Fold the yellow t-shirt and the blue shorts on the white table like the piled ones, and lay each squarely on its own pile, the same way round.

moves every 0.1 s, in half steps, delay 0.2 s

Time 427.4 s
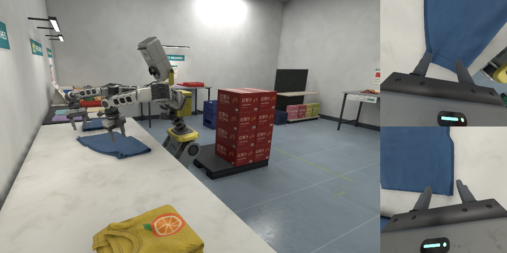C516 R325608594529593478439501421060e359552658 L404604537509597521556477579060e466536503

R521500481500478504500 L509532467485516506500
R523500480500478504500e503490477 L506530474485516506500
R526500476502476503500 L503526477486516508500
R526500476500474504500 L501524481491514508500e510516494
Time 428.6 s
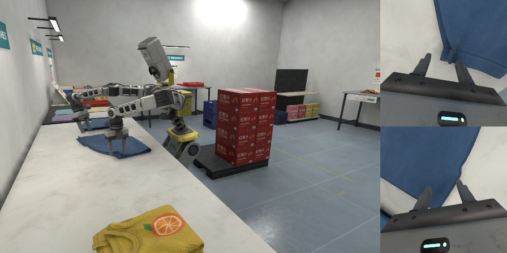C516 R340608581527596496489499401060e364550644 L405619524498600498578502563060e471543501

R528502480501466506500 L482508489
R529502482500470504500 L485510490498502501500
R525504484501474502500 L488514491
R525508484501476502500 L489512492
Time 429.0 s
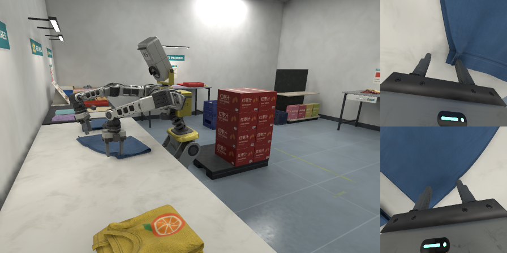C516 R346608576523597504518499402060e366550638 L402622522496600497580505560060e468544501

R523512485499478503500 L493506495500498500500
R523514487498480501500 L496494497502498499500
R519516489498480501500 L500484500502496499500
R517518490499480503500 L499478503501492497500
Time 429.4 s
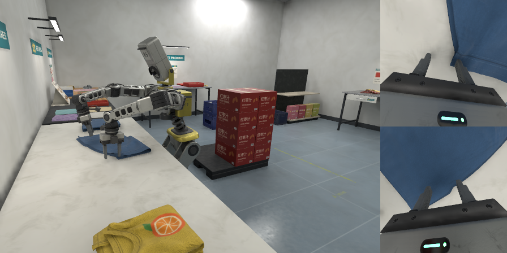C516 R352610572520598508536500407060e368550635 L399624520496600497580505560060e466544502

R517518490499482503500 L501474506503490496500
R517516493500484500500 L502472508503488496500
R513514495500486500500 L504472511503484498500
R510512494498488501500 L503468517502484499500
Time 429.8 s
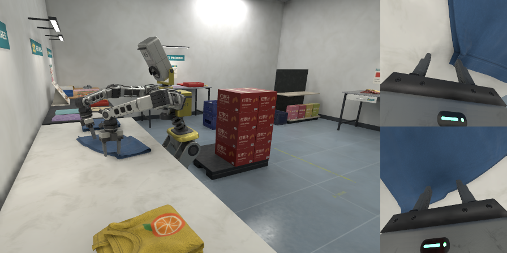C516 R355613570517598510548500412060e369551633 L399620521498600498577503563060e466543502

R509510495498490501500 L504468519502486499500
R506506499500494500500 L503480514501492497500
hold
L500500500
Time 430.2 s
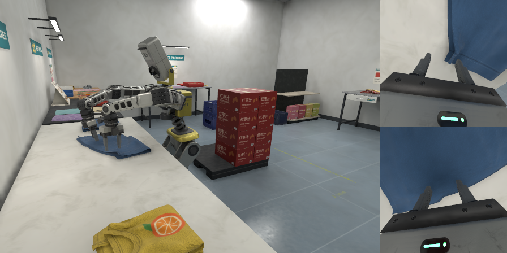C516 R358616569516598511557500418060e370553632 L400613524499600500569501572060e467541502

hold
L501500502
L502496512501494502500
L504492523502490503500
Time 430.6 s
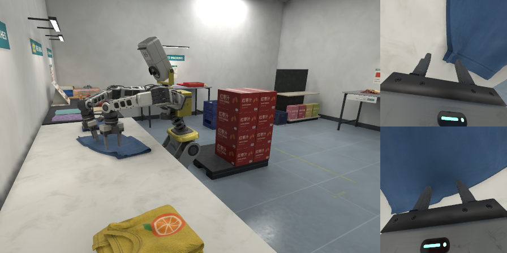C516 R359617569516598511558500419060e370553632 L400612525500600500568500573060e466540502

L506488531500486504500e502486503
L506488536500484504500
L504488539502484503500
L505488541502482503500
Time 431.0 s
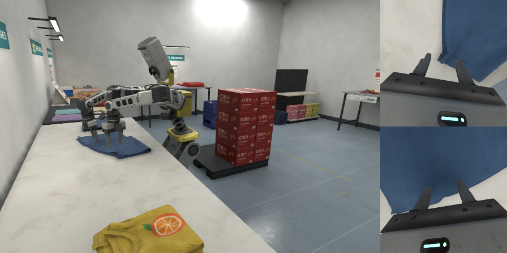C516 R359617569516598511558500419060e370553632 L401611529498600500563501577060e467539502

L506488543500482504500
L505490545500480504500
L502492549503478505500
L501494550503478505500
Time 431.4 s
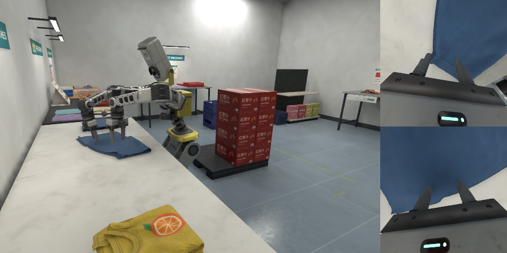C516 R359617569516598511558500419060e370553632 L402608538495600500553502585060e466537503

L499496551501474506500
L496498555501470506500e468480516
L495500556501466506500e461478520
L496502558500466504500e455480523
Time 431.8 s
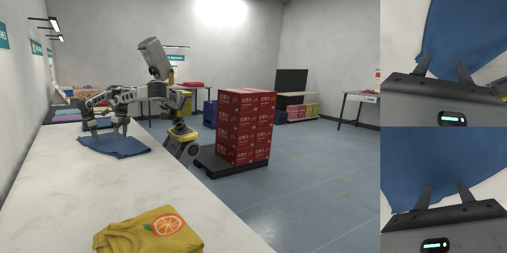C516 R359617569516598511558500419060e370553632 L403607548491600500537503593060e462534505

L492502559501464506500e451482528
L490502560501462506500e449480531
L490502560501462506500
L490502559501462506500
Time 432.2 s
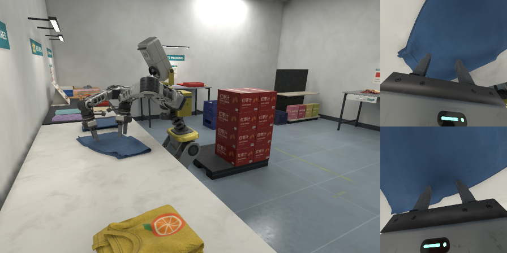C516 R359617569516598511558500419060e370553632 L401607562486599497508504600060e453530510

L490502556501462506500
L490504556501462506500
L491506553503466505500
L489510554503470505500
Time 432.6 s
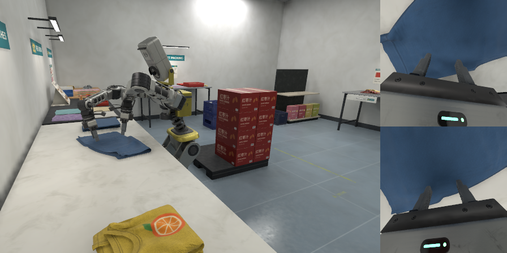C516 R359617569516598511558500419060e370553632 L399607575483598493480503598060e441526519

L489516554500474504500e449494556
L489522554499474503500
L490524547502476503500
L490528540502476503500
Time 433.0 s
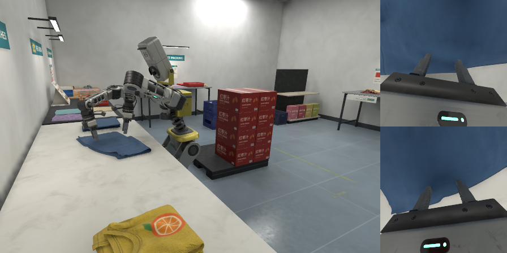C516 R359617569516598511558500419060e370553632 L397610587482598490460502591060e430525530

L493526529500478504500
L496524518499482503500
R500506500 L499522507501490502500
R501512497 L500522500
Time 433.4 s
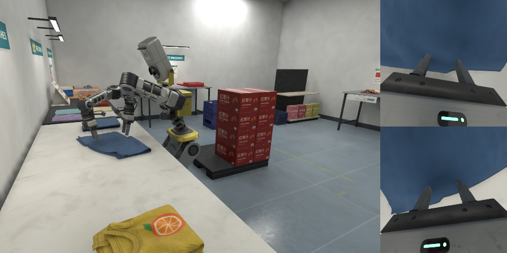C516 R359617569516598511558500419060e370553632 L395615594482597487446501584060e422527540

R500516500 L500520500
R500518500 L500518500
R500520500 L500518500
R500520500 L500516500
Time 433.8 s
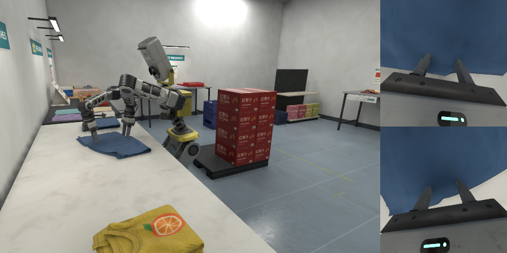C516 R359619569516598511558500419060e370554631 L395620595481597487442500581060e419530542

R500520500 L500516500
R500520500 L500514500
R500518500 L500514500
R500512500 L500510500
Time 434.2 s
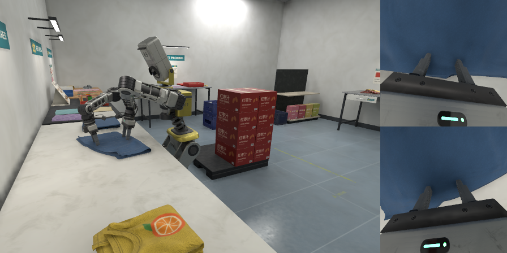C516 R359624569516598511558500419060e370556631 L395624595482597487442500581060e418532542

R500506500 L500506500
hold
hold
R500502500500500500497 L500502500500500500497
hold
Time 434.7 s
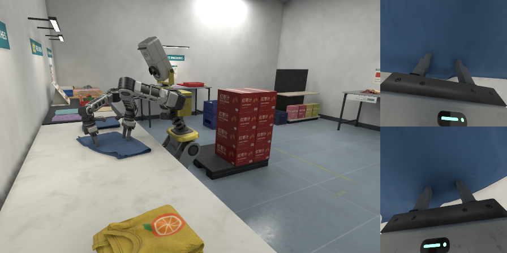C516 R359626569516598511558500419060e370558631 L395625595481597487442500582060e418533543

R498502501500500500497 L500502500500500500497
hold
R500502500500500500497 L500502500500500500497
hold
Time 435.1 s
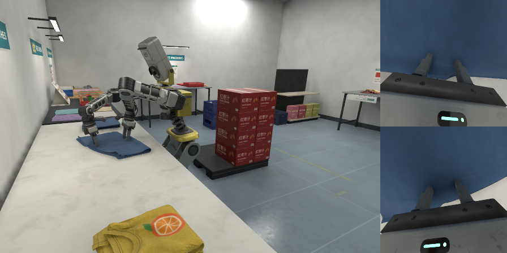C516 R359626569516598511558500419055e370558631 L395625595481597487442500582054e418533543

R500502500500500500497 L500502500499500498497
hold
R500502500500500500497 L500502500502500499497
hold
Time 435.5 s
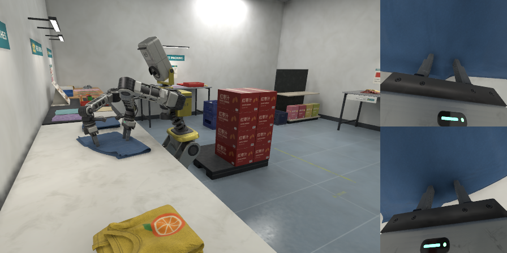C516 R359626569516598511558500419049e370558631 L395625595481597487442500582048e417533543

R500502500500500500497 L502502499500500500497
hold
R498502501500500500497 L500502500500500500497
hold
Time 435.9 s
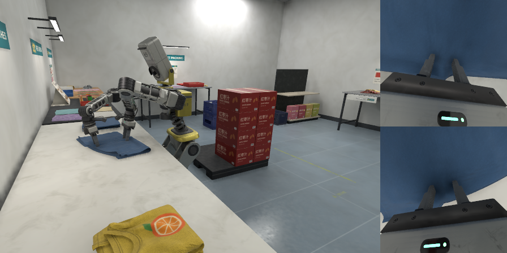C516 R359626569515598511558500419043e370558631 L395625595482597487442500581043e418533542

R500502500500500500497 L500502500500500500497
hold
R500502500500500500497 L500502500500500500497
hold
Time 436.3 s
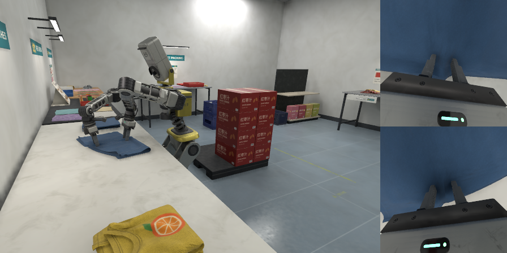C516 R359626569515598511558500419038e370558631 L395625595482597487442500581037e418533543

R498502501500500500497 L500502500500500500497
hold
R500502500500500500497 L500502500500500500497
hold
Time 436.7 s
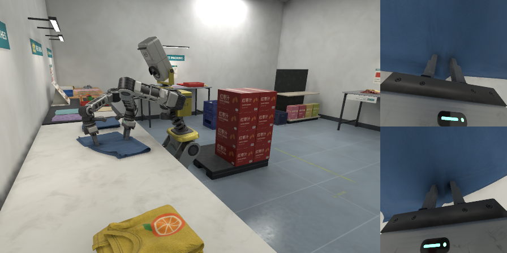C516 R359626569515598511558500419032e370558631 L395625595481597487442500581032e417533543

R500502500500500500497 L500502500500500500497
hold
R498502501502500499497 L500502500502500499497
hold
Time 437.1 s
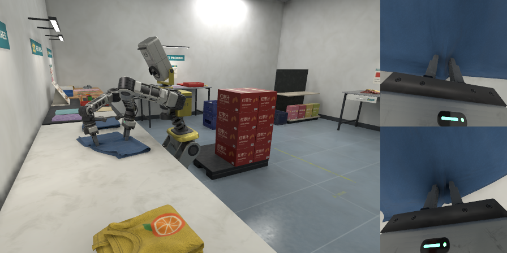C516 R359626569515598511558500419027e370558631 L395625595481597487442500581027e417533543

R500502500500500500497 L500502500500500500497
hold
R498502501500500500497 L500502500500500500497
hold
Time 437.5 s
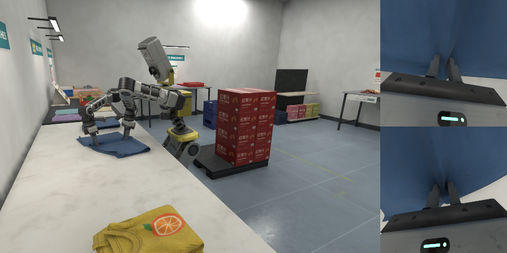C516 R359626569515598511558500419022e371558631 L395625595481597487442500581021e418533542

R498502501500500500497 L500502500500500500497
hold
R500502500500500500497 L500504500499500498497
hold
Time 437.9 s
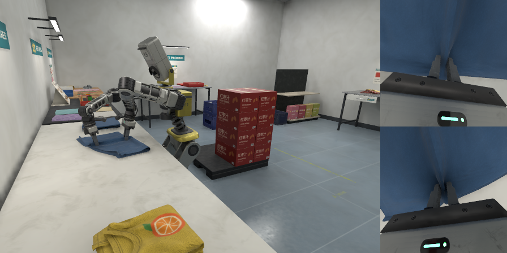C516 R359626569516598511558500419017e370558631 L395625595481597487442500581017e418533543

R500502500500500500497 L502502499502500499497
hold
R500502500500500500497 L500502500500500500497
hold
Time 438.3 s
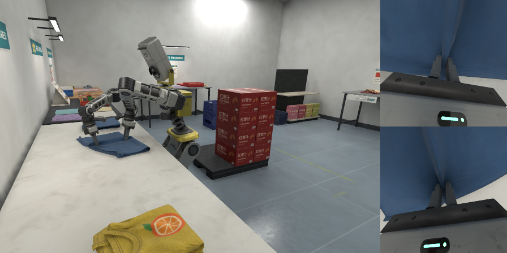C516 R359626569515598511558500419011e370558631 L395625595482597487442500581013e418533543

R498502501500500500497 L501504502500500500497
hold
L500502500502500499497
hold
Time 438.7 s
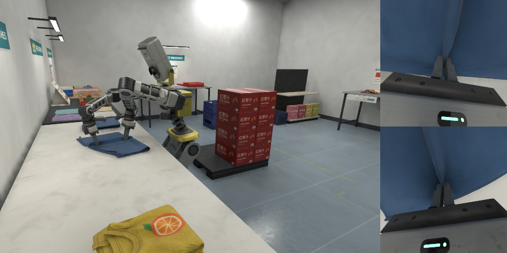C516 R359625569515598511558500419005e370558631 L395625595482597487442500581007e417533543

hold
R498504501500500500506
hold
L501502502500500500506
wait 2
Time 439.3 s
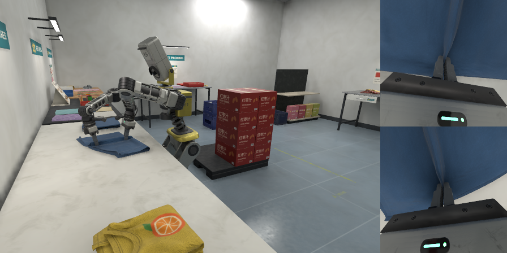C516 R359625569516598511559499419005e370558631 L395625595482597487441500581005e418533542

hold
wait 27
R498502501501502502540 L500502500500502500540
R498502501501502502540 L500502500500502500540e500494504
R499502498500500500537 L500502500500500500540
